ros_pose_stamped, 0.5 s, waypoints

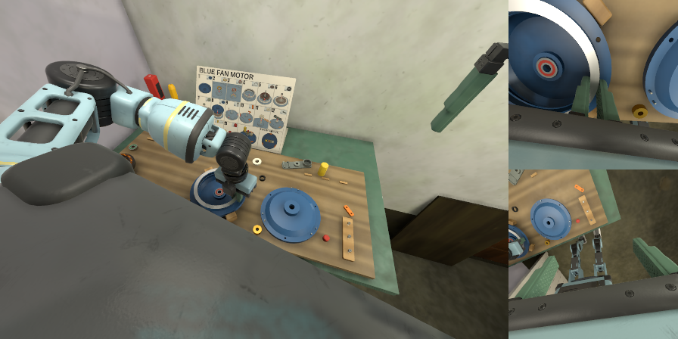R 404 -150 431, 0 0 -100, 0 -100 0, 110. L 361 228 65, 1 5 -100, -2 -100 -5, 11. Base. Camera 111 36 573, 57 30 -77, 46 -89 0
right_pose: {position: {x: 0.4040, y: -0.1503, z: 0.4312}, orientation: {x: -1.000, y: 0.001, z: 0.002, w: 0.001}}
right_gripper: {position: 0.1100}
left_pose: {position: {x: 0.3614, y: 0.2284, z: 0.0646}, orientation: {x: -1.000, y: 0.012, z: -0.004, w: 0.027}}
left_gripper: {position: 0.0113}
base: {forward: 0.0000, left: 0.0000, turn_left: 0.000}

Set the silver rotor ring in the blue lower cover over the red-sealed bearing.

right_pose: {position: {x: 0.4054, y: -0.1504, z: 0.4321}, orientation: {x: -1.000, y: 0.001, z: 0.002, w: 0.002}}
left_pose: {position: {x: 0.3611, y: 0.2278, z: 0.0583}, orientation: {x: -1.000, y: 0.012, z: -0.001, w: 0.021}}
left_gripper: {position: 0.0263}
base: {forward: 0.0000, left: 0.0002, turn_left: 0.000}
